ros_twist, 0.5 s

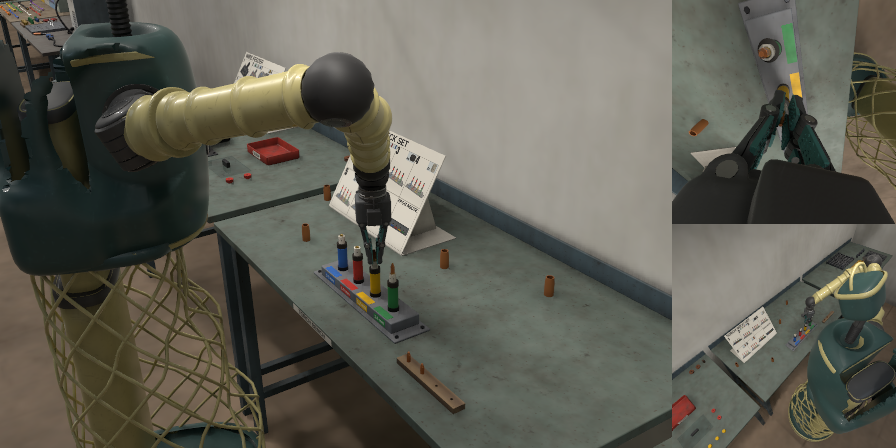R 561 -192 157, 0 0 -100, -99 15 0, 8. Base. Camera 252 -1682 957, 13 89 -43, 98 -17 -5

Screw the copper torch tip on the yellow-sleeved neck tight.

twist: {linear: {x: -0.013, y: 0.007, z: 0.000}, angular: {x: -0.01, y: -0.01, z: -1.23}}
gripper: {position: 0.000}
cmd_vel: {linear: {x: 0.000, y: 0.000}, angular: {z: 0.000}}
